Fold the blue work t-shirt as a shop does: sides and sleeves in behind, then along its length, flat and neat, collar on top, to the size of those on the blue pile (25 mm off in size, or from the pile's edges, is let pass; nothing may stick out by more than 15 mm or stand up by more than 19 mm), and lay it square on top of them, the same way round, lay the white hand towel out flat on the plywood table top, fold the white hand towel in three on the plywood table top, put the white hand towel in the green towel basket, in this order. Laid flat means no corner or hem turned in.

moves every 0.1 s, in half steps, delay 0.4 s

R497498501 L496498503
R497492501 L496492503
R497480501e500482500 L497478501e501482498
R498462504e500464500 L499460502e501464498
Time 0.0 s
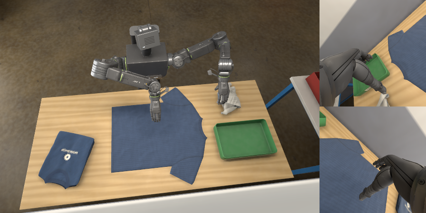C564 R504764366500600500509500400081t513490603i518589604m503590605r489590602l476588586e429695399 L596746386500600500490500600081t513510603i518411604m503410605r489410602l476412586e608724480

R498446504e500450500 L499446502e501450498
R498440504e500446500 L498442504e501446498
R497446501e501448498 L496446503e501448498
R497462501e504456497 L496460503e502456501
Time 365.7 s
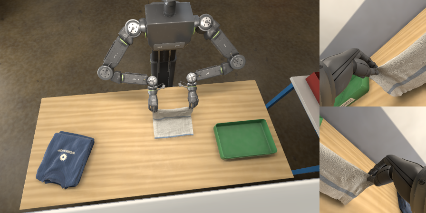C564 R500784381503594466507465406000t513532604i518543606m503543607r489538602l476540592e423734424 L560785387502594466492534594000t513467606i519455606m505454607r490462603l477460592e628728439

hold
hold
hold
hold
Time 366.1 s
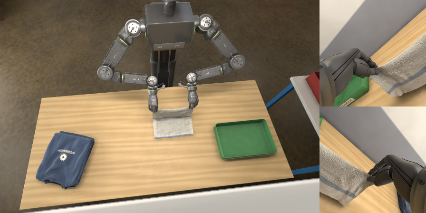C564 R500784381503594466507465406000t513532604i518543606m503543607r489538602l476540592e423734424 L560785387502594466492534594000t513467606i519455606m505454607r490462603l477460592e628728439

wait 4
R500512504504500500500 L498512504504500500500
R500526504511500501500 L500524504511500501500
R499534497513500500500 L499532497513500500500
R501534485513500500500 L501532485513500500500
R502530474515500501500 L503532472515500501500
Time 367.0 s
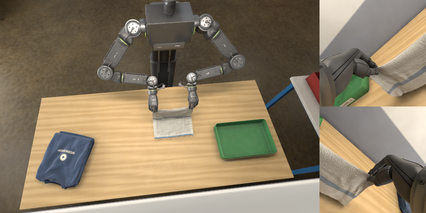C564 R500785381503594466507466406000t513532604i518543606m503543607r489538602l476540592e423735425 L560785387502594466492534594000t513467606i519455606m505454607r490462603l477460592e628728439

R503530465515500501500 L504530463515500501500
R503530461515500501500 L503530461515500501500e485492476
R504530459515500501500 L504530459515500501500e485490474
R504528459515500501500 L504528459517500502500
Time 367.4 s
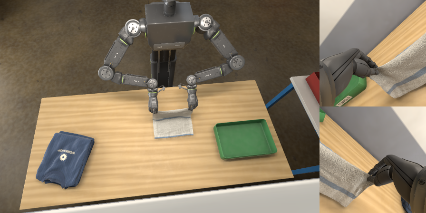C564 R501791379502596474507474404000t513532604i518543606m503543607r489538602l476540592e425735424 L560791385502597474492526596000t513467606i519455606m505454607r490462603l477460592e626729438

R504528459515500501500 L504528459517500502500
R504528459517500502500 L504528459517500502500
R502528458517500502500 L504528459515500501500
R503528461518500500500e527492474 L504528462515500501500
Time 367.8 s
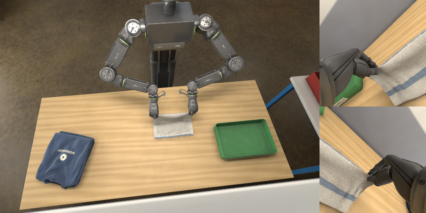C564 R501797371501599484507484402000t513532604i518543606m503543607r489538602l476540592e428735421 L561797377501599485492515598000t513467606i519455606m505454607r490462603l477460592e624727434

R504528463516500499500 L504528463517500502500
R504528466516500499500 L504528466517500502500
R504528466517500502500 L504528466517500502500
R503528468517500502500 L503528468518500500500
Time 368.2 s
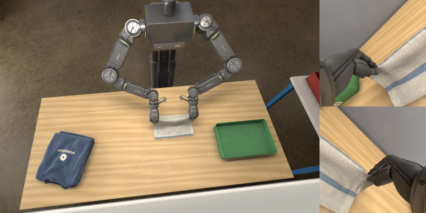C564 R502802365500600493508493401000t513532604i518543606m503543607r489538602l476540592e432735417 L561802371501600493492507599000t513467606i519455606m505454607r490462603l477460592e620727430

R502528467517500502500 L503530468518500500500
R502528467518500500500 L502530467518500500500
R502530467518500500500 L503530465517500502500e457498470
R503532465518500500500 L503530465517500502500
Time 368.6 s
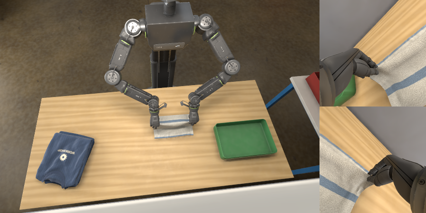C564 R503808359499600504508504400000t513532604i518543606m503543607r489538602l476540592e437734414 L562807365499600505492495600000t513467606i519455606m505454607r490462603l477460592e616727426

R504532466520500501500 L504532466518500500500
R504534466520500501500 L504534466520500501500
R503532468520500501500 L503534468520500501500
R502528474515500501500 L502528474515500501500
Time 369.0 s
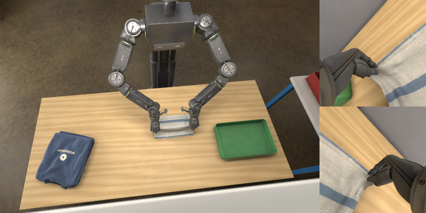C564 R503812354499599514508514401000t513532604i518543606m503543607r489538602l476540592e444734411 L562812360499599514492486599000t513467606i519455606m505454607r490462603l477460592e609727422

R501522480511500501500 L500522482511500501500
R500518487508500502500 L500516487509500500500
R501514489508500502500 L501514489507500499500
R503510495 L499508493504500500500
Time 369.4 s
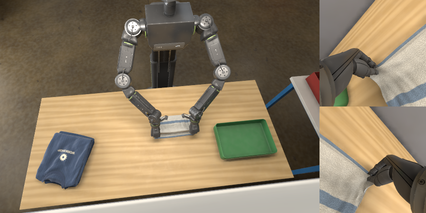C564 R503818348498597525508525404000t513532604i518543606m503543607r489538602l476540592e454735408 L563818354498597526492474596000t513467606i519455606m505454607r490462603l477460592e599729418

R501504498 L501504498
hold
hold
hold
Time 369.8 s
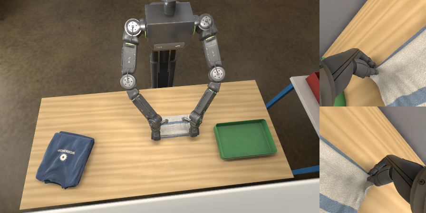C564 R504821346497595530507530405000t513532604i518543606m503543607r489538602l476540592e461736407 L563821352498595530492469595000t513467606i519455606m505454607r490462603l477460592e593731417

R500500500 L500500500
R501500494 L500502496
L500502496
R501500498
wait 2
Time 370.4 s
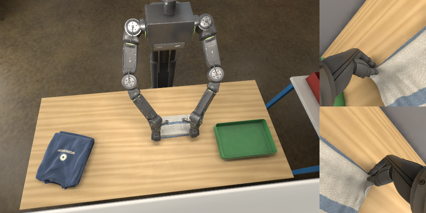C564 R504822345497595530507530405000t513532604i518543606m503543607r489538602l476540592e463736407 L563822351498595530492470595000t513467606i519455606m505454607r490462603l477460592e592732417

hold
R499496502498500499500t505537478i497476487 L499496502t506458474i497524487m499515491l500499500
Rt503525488i498487494m500496496r499508502l498507502 L500496500498500499500t503471485i498513494m499506495r499492501l498493502
R499496502496500498500t500499499i500509501m500513500r498522502l497521502 L500494500496500500500t501500497i499491500m498489499r498480502l497479502
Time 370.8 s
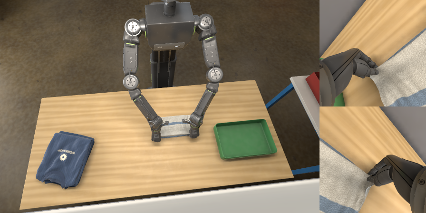C564 R504822345497595530507530405000t513532604i518543606m503543607r489538602l476540592e464736407 L563822351497595530492470595000t513467606i519455606m505454607r490462603l477460592e591732417

R499494502496500500500t500478501i500523500m500522500r498529500l499527501 Lt500523499i499477499m498481498r499471500l499473501
R501494503496500500500t501473501i502525499m501525499r501521499l503524498 L501494503496500500500t500528499m499478498r500479499l502476498
R502494501496500500500t501477500i501520498r502509499l503513498 L501494503496500500500t500525500i500482499m500485499r502490498l503486498
R501490503492500498500t500491499i500509499m500508499r502506499l502507498 L500490504492500498500t500511499i500492499r501493499l502493498
R500486504488500498500i500502500 L497486505489500499500t500502500i500497500
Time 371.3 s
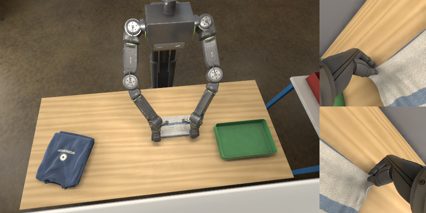C564 R504822345498596529507529405012t512529604i517552607m503554606r487557604l473558594e463736407 L563822350498596529492471595012t513470604i518446606m504444606r488444604l474442594e592732417

R499482506485500499500e471492498 L499482506485500499500
R501480507485500499500e472492497 L497480505485500499500
R501480507485500499500 L497480505485500499500e525488504
R502478508485500499500 L496478507485500499500e524488501
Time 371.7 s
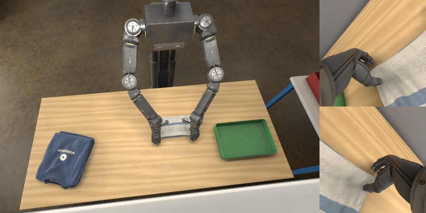C564 R504820344498597525508525403051t513507604i518571605m503571605r489570602l477573592e460736407 L563820350498597525492475596051t513493604i517429605m503430605r489430602l477428592e594731417

R504472514485500499500 L493472512484500501500e529486504
R506466519485500499500 L490466519484500501500
R507462524483500498500 L488462523485500499500
R507460526483500498500 L487458525485500499500
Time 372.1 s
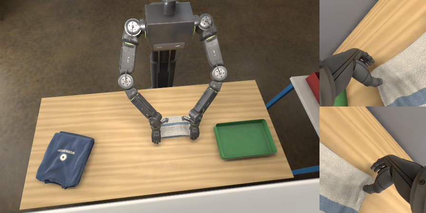C564 R504817345499599516508516402051t513507604i518571606m503571605r490571602l477573591e454734407 L563817350499599516492484598050t513492605i517429606m504429605r489429602l477427592e599729418

R507460529485500499500 L487458525485500499500
R507460526485500499500 L488460523485500499500
R504472518 L491472518488500501500
L494486511
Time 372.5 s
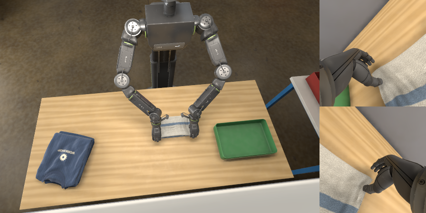C564 R505812347499600507508507401051t513507604i518571606m503571605r490571602l477573591e448734409 L561813352499600508492492599050t513492605i517429606m504429605r489429602l477427592e605727420

hold
R501498503
hold
hold
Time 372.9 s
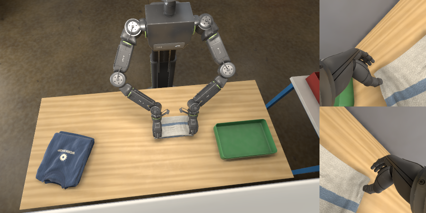C564 R506807350500600499508500400051t513507604i518571606m503571605r490571602l477573591e444733410 L559806356500600500492500600050t513492605i517429606m504429605r489429602l477427592e609726421

hold
hold
hold
hold
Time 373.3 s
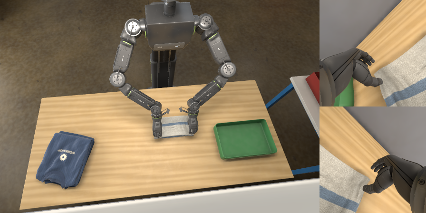C564 R506806351500600500508500400051t513507604i518571606m503571605r490571602l477573591e444733410 L559807356499600500492500600050t513492605i517429606m504429605r489429602l477427592e610726422

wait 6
R500512509t500496500i500505500m500505500r500505500l501502500 L500512509t500505500i500495500m500495500r500495500l501498500
R499526515498498499500 L497524514498500499500
R498536521t500496500 L497534519498498499500
R499538522497498501500m500501500l500501500 L496538520l500499500
R499538522497498501500 L496538520498498499500l499498500e486522506
R499538522l499502500 L496538520498498499500e486520506
R498534517 L497534514l500499500e485518503
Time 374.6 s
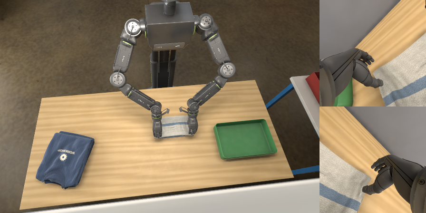C564 R506810352500600499508499400059t512504604i518575606m503576605r490575602l477575591e444735411 L559810357500600499492501600059t513496605i517424606m503425605r489424602l477425591e609728422

R499530511 L496530512e485518503
R499528506498500499500 L499528506e485516503
R500526504 L497526505e485516503
R500522504 L500522504e486512501
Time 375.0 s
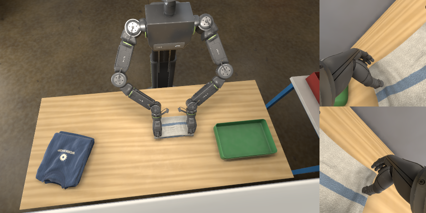C564 R506817356500600498509498400060t512503604i518576606m503576605r490576602l477576591e445739414 L558817360500600499491501600060t513497605i517424606m503425605r489424602l477424591e607732424

R500516504 L498516504
R499512502 L499512502
R499510502 L499510502
R501510503 L501510503
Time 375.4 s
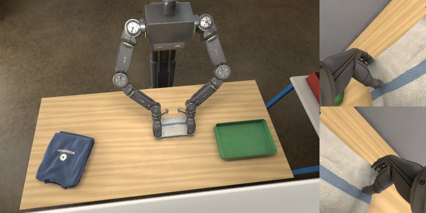C564 R506822356500600498509498400060t512503604i518576606m503576605r490576602l477576591e447741415 L558822361500600499490501600060t513497605i517424606m503425605r489424602l477423591e605735424

R501510503 L501510503
L501508503i500501500
R499504502
hold
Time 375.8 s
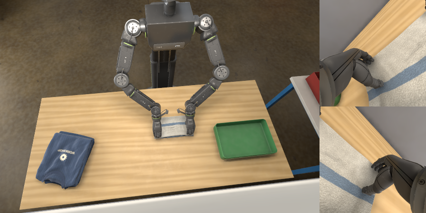C564 R506824356500600498509498400060t512503604i518576606m503576605r490576602l477576591e448742415 L558823361500600498490502600060t513497605i517424606m503425605r489424602l477423591e603736424

hold
R498502504t501504500i500498500m500497500r500497500l500497500 L501502503t500498500i500502500m500503500r500503500l500505501
R499504506t501506500i500496500m500495500r500495500l500495500 L500504504t500496500i500504500m500505500r500505500l500507501
R498504508l500496500 L499504506i500504500m500505500
R498502508t500506500i500496500m500495500r500495500l500500499 L498502508t500495500i500505500m500505500r500505500l500504500
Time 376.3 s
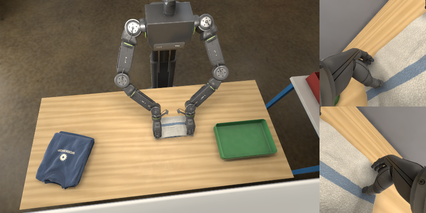C564 R506824356500600497509497400061t512503604i518576606m503576605r490576602l477576591e448742415 L558824361500600498490502600060t513497605i517424605m504425605r489424602l477423591e603736425

R498502508t500506500i500495500m500495500r500495500l499502498 L500502509t500495500i500505500m500505500r500505500l500504500
R498502508m500495500r500495500 L500502509t500495500i500505500m500505500r500505500l500504500
R498502508t501505500i499495500m500495500r500495500l499506498e499496497 L500502509t500495500i500505500m500505500r500505500l500504500
R498502508t501506500i499495500m500495500r500495500 L500500509t500495500i500505500m500505500r500505500l500504500
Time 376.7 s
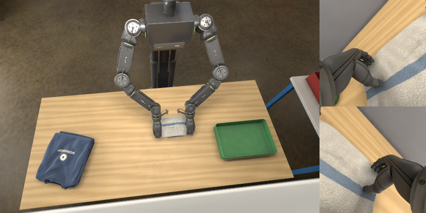C564 R506824357500600497509497400053t512506604i518573605m503572605r490571602l478568593e448742416 L558824361500600498490502600054t513495604i517427605m504429605r489429602l477430592e603737425

R500502509i500495500m500495500r500495500 L500500509t500495500i500505500m500505500r500505500l500504500
R499502511t500505500i500495500m501495500r500495500 L500502509t500495500i500505500m500505500r500505500l500504500
R499502511t500505500i500495500m501495500r500495500 L500502509t500495500i500505500m500505500r500505500l500504500
R499502511i500495500m500495500r500495500 L499502511t500495500i500505500m500505500r500505500l500504500
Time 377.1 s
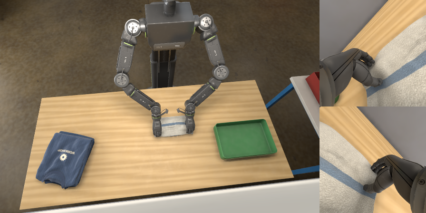C564 R506824358500600497509497400044t512510604i518568605m503566605r490565602l476574591e448742416 L558824362500600498490502600045t513491604i517432605m504435605r489435602l477436592e604737425

R497502510t500504500i500494500m500495500r500495500 L499502511t500495500i500506500m500505500r500506500l500505500
R497502510t501504500i500494500m500495500r500495500 L499502511t500495500i500506500m500505500r500506500l500505500
R497502510t501504500i500494500m500495500r500494500 L502502510t500495500i500506500m500505500r500506500l500506500
R497502510i500493499m500495500r500494500 L502502510t500495500i500506500m500505500r500506500l500506500
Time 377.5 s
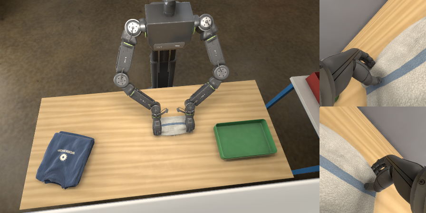C564 R506824359500600497509497400035t512515604i518564606m503560605r490559602l476575591e447742416 L558824364500600498491502600036t513487605i517438606m504440605r489440602l477441592e604737426

R499502511t500504500i500493499m500495500r500494500 L500502509t500494500i500507500m500505500r500507499l500506500
R499502511t500504500i500493499m500494499r500494499 L499502511t500494500i500508499m500505500r500507499l500506500
R499502511t500505500m500494500r500493499 L499502511t500493500i500509499m500505500r500507499l500506500
R497502510t500505500i499494500m500494500r500494499 L499502511t500492500i500509499m500505500r500506500l500506500
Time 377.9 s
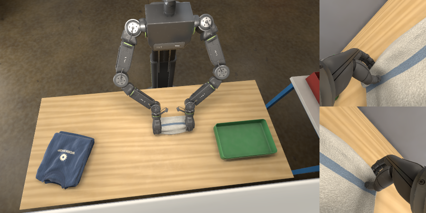C564 R506824361500600497509497400027t513517604i518558606m503555606r490552603l476575591e446742416 L558824365500600498490502600026t513483605i517443606m504445605r489447603l477449592e605737426

Rt500506500i499494500m500494500r500494500 L500502509t500492499i500508499m500506499r501506500l501506500
Rt500501500i499493500m500493499r500494500 Lt500496499i500509499m500506499r501506499l501505499
Ri500491499m500492499r500494499 Li500504499m500506500r501507499
Ri500490499m501497499r500494499 Lm500506500r500507499
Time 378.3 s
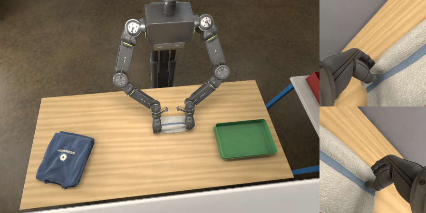C564 R506824362500600497509497400022t512518605i518555606m503551606r489547603l476575591e445742417 L558824366500600498491502600019t513480605i517449606m504449606r489453603l476455592e605737427

Ri500490499 Lm500506499
Rt501520496i499489496m501493497r501498499l500498501 Lm500507499
Rt503535488i498482491m501489495l500497501 Lt501480495i499511496m500505497r501502499
Rt505545480i498477487m501487493 Lt503466487i499518492m501509494
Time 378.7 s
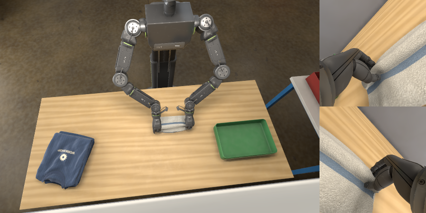C564 R506824362500600497509497400022t513514605i518549607m503547606r489541603l476575591e445742417 L557824366500600498491502600016t513481605i518452606m504454607r489459603l477460591e606737427

Rm500489494r500498500 Lt505456478i498523488m501512492
Ri500481490
Ri499481490 Lm500511494
Rt505538481m497488494r501497499 Li498522489m501512494r500503499
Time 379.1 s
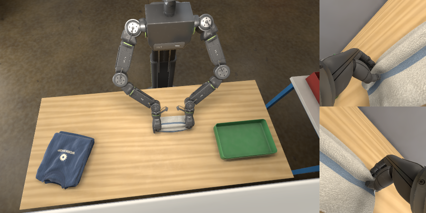C564 R506824362500600498509498400010t512522604i516544605m505544605r489541603l476573592e445742417 L557824366500600498491502600010t513478605i516455605m504456606r489460603l477460591e606737427

Ri498480490r502492496 Lt504460479r501507496
Ri498479490m498487494 Lm500513494
Rt505539480i498478489 Lt504459478i497523489r502507497
Rm500487494 Lm499513494
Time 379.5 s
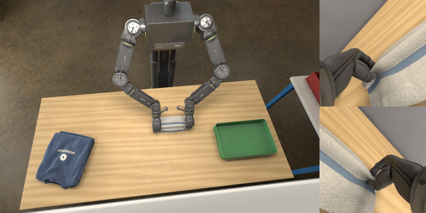C564 R506824362500600498509498400008t512523604i517544605m507544605r489541604l476572592e445742417 L558824367500600498491502600007t514475604i518455605m505456605r489459603l477460591e606737427

Rt506541480i498478489m502487494 Lt504458478i497524488
Rm502487493 Lt504457477m502513493
Rt506542479i498478488m502486493 Li497523487
Rt506543478i498477487 Li497523487m501513492
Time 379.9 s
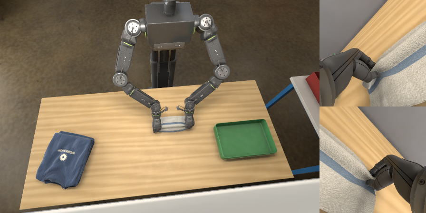C564 R506824362500600497509497400007t512522604i518542605m503542605r489539602l476572592e445742417 L557824366500600498491502600006t515476605i518457606m504458606r489462602l477460591e606737427

Lt504456476m502514493
Rm502486492 Li497524487
Lm502513493
hold
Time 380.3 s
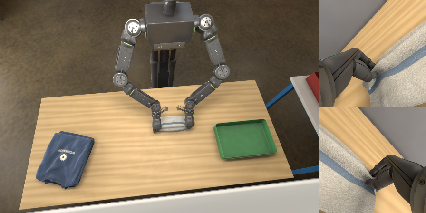C564 R506824362500600497509497400007t512521605i517542605m503541606r490538602l476572592e445742417 L557824366500600498491502600006t514477605i518457606m502459606r489462602l477460591e606737427

R499498502 L501498503m502513492
R499490502 L500490504498500499500
R499480502497500501500 L500482504
R499474502496500500500 L500474504496498500500
R498468504 L502468505496498500500e515484497
R499460506494500499500 L501460507493500501500
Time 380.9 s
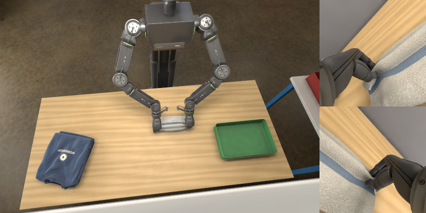C564 R506824362500600498509498400007t512521605i517542605m503541606r490538602l476572592e445742417 L557824366500600498491502600006t514477605i518457606m503459606r489462602l477460591e606737427

R501456507494500499500 L502454508494500499500
R501452507491500500500i497477487 L501452507492500498500
R501452507491500500500e482484495 L501452507492500498500
R501452507491500500500e482482495 L501452507491500500500
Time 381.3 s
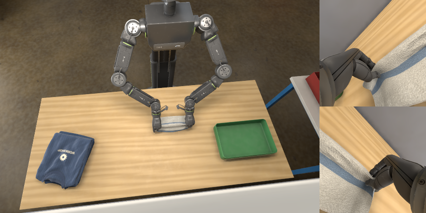C564 R506818362500600495510495401007t512522605i517542605m503541606r490538602l476572592e442741417 L558818367500600495490505599006t514477605i518457606m503459606r489462602l477460591e609735427

R501452507492500498500e482484495 L502452508491500500500
R501452507492500498500e484486496 L502454508493500501500
R501452507492500498500 L502454508493500501500
R501454507493500501500 L502452508492500498500
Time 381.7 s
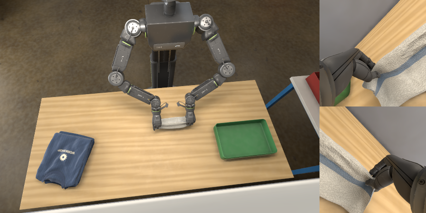C564 R506811363500600490509490401007t512522605i518542605m503541606r490538602l476572592e439738417 L558811368501600491491509599006t514476605i518457606m503459606r489462602l477460591e613732428

R502454508493500501500 L501452507492500498500
R501454507491500500500 L502452508492500498500e514480499
R501462507 L501464507
hold
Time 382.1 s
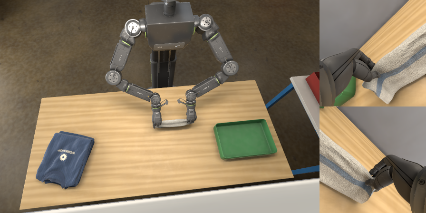C564 R506803364501599486510486401007t512522605i518542605m503541606r490538602l476572592e435736416 L558803369501599486491514599006t514476605i518457606m503459606r489462602l477460591e617729429

L501492503
hold
hold
hold
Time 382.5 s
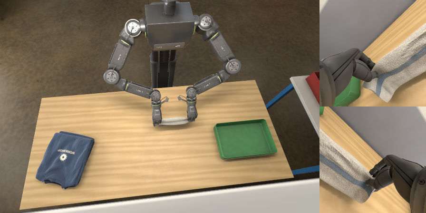C564 R506797365501598482510482402007t512522605i518542605m502541607r490538602l476572592e434735416 L558797369502599483491517598006t514476605i518457606m503459606r489462602l477460591e619727429

hold
hold
hold
hold
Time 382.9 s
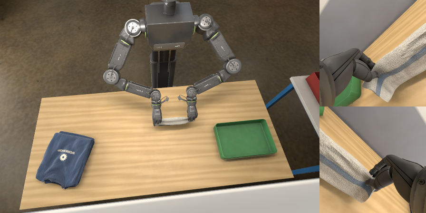C564 R506797364501598482510482402007t512522605i518542605m502541607r490538602l476572592e434735416 L558797369502599483491517598006t514476605i518457606m503459606r489462602l477460591e619727429

hold
hold
hold
hold
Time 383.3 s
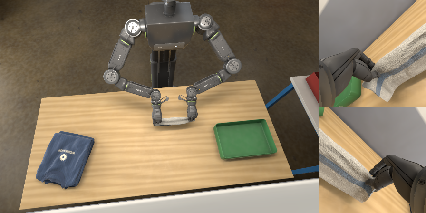C564 R506797365501598482510482402007t512522605i518542605m502541607r490538602l476572592e434735416 L558797369502599483491517598006t514476605i518457606m503459606r489462602l477460591e619727429

R507484504496500500500 L508484506496498500500
R516472508494500499500 L515472510491498500500
R523462512489500499500 L521462511489500499500
R524460515489500499500 L525458513489500499500m502514492
R524458515489500499500 L525458513489500499500
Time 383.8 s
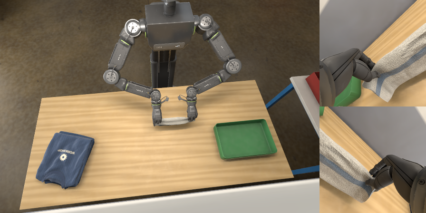C564 R507796365501598482510482402007t512522605i518542605m502541607r490538602l476572592e434735416 L559796370502598483491517598006t514476605i518457606m503459606r489462602l477460591e619726429

R525458513489500499500e512494490 L525458513489500499500
R525458513489500499500e513494489 L523458512489500499500t504456476
R525460513489500499500 L526460511489500499500
R535468514491500500500 L535468514489500499500
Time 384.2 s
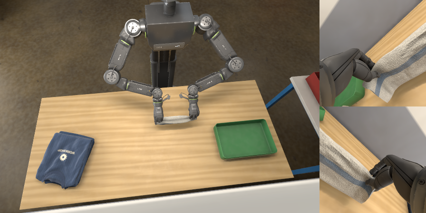C564 R510791366502597477510477403007t512522605i518542606m502542607r490538602l476572592e435735416 L562791371502597478491522597006t514476605i518457606m503459607r489462602l477460591e624724432

R551474516492500498500e539552521 L546474515491500500500
R560480516492500498500e557608571 L553480515493500501500e538474536
R558484515494500499500e566624594 L558484515494500499500
R550486513493502501500e572606590 L558484515494500499500
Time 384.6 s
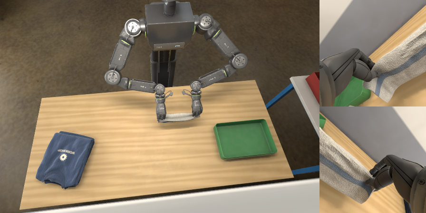C564 R514784368502596471509471405007t513522605i518542606m502542607r490538602l476572592e437734414 L566784373503596472491528596006t514475605i518456606m503459607r489462602l477460591e629721436

R548488512493502501500e575576572 L558484515494498499500
R552488514491502500500e575556555 L556484514494498499500
R552486514e570542544 L554486513494500499500
R545490513494500499500e556526527 L546490511494500499500
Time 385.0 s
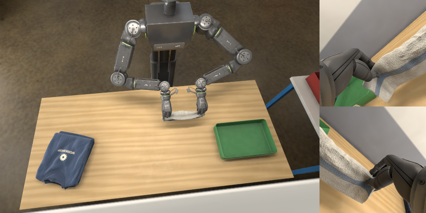C564 R524780370503595468510468406007t513523605i518542606m502542607r490538602l476572592e447751426 L575781375503595468491532594005t515475605i518456606m503459607r489462602l477460591e636717443

R535494512494500499500e541514517 L536494510
R527496510e529508509 L527496510
R521498507 L521498507496500500500
R513498505496500498500 L513498505
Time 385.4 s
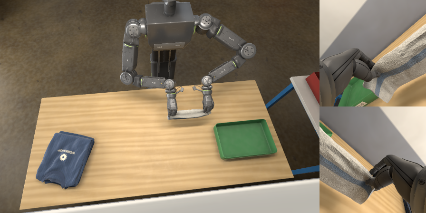C564 R533778371503594465509465407007t513523605i518543606m502542607r490538602l476572592e459759434 L585778376503594465491535593005t515475605i518456606m503459607r489462602l477460591e641713450

R507498504 L507498504
hold
hold
hold
